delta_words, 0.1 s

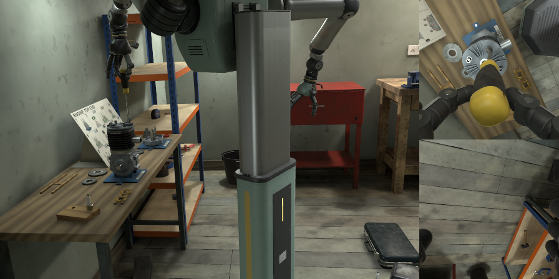R 419 394 1838, -23 96 13, -96 -21 -18, 117, tips 0 -68 145, 23 67 147, 0 67 147, -23 67 147. L -363 158 1618, -1 100 0, 76 1 -65, 26, tips 0 23 144, 23 -86 142, 0 -20 146, -23 -77 145. Base. Camera 596, -1 27 96, 100 5 0

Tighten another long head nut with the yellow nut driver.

R right 0 open 1t500499500i500499500m500500500r500499500 L right 0 tipaway 0 close 15t500481492i500499500m500530486r500500500 B500500500
